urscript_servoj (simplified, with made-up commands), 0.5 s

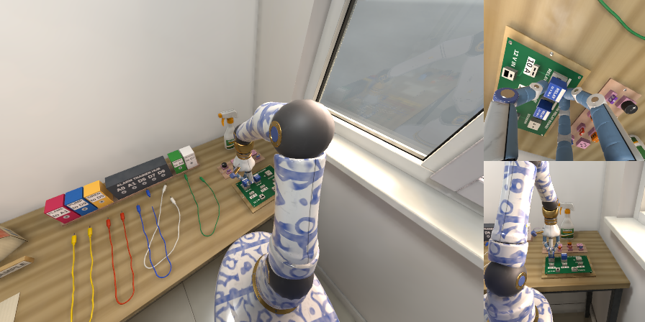R joints 11 18 12 115 -5 48 -11, 453 -5 937, -2 0 -100, 96 27 -2, 16, tips 0 -36 146, 6 3 146, -5 3 146. Torso joints 513. Camera 17 129 1538, 66 -19 -73, -27 -96 0
servoj([0.1940, 0.3138, 0.2147, 2.0157, -0.0945, 0.8405, -0.1965])
rq_move(226)
set_thumb([0.000, -0.036, 0.146])
set_index([0.006, 0.003, 0.146])
set_middle([-0.005, 0.003, 0.146])
set_torso([0.513])

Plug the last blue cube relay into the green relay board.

servoj([0.1876, 0.3310, 0.2094, 2.0173, -0.1019, 0.8271, -0.1818])
rq_move(223)
set_thumb([0.000, -0.019, 0.141])
set_index([-0.013, -0.007, 0.132])
set_middle([0.015, -0.009, 0.131])
